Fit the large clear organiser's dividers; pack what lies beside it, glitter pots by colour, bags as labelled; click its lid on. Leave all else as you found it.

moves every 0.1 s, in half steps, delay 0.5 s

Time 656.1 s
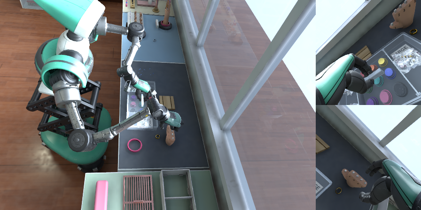C552 R545728391499600501597501526054t515512624i524581625m507581625r490540567l479539560e452718360 L514753453503600500400503497007t515465624i523442625m506443625r490457556l478458551e494703537

hold
hold
L496502498501502506500
L492506497503502510500
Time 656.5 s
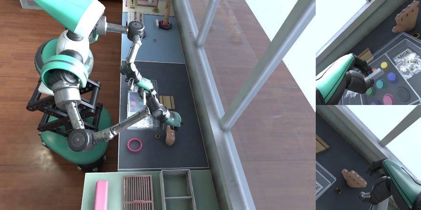C552 R545728391499600501597501526054t515512624i524581625m507581625r490540567l479539560e452718360 L517748452501600500400501496007t515465624i523442625m506443625r490457556l478458551e494700537

L492510499503502508500t499486495m499509495
L498512500
L500512500
L498510500
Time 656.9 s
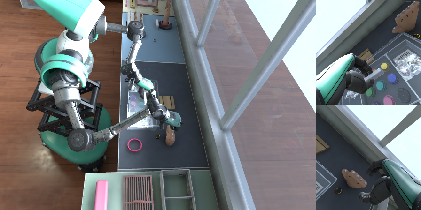C552 R545728391499600501597501526054t515512624i524581625m507581625r490540567l479539560e451718360 L517748452500600501400500497007t515465624i523442625m506443625r490457556l478458551e494700536

L494506503
L493502507
L491500507
L491500507
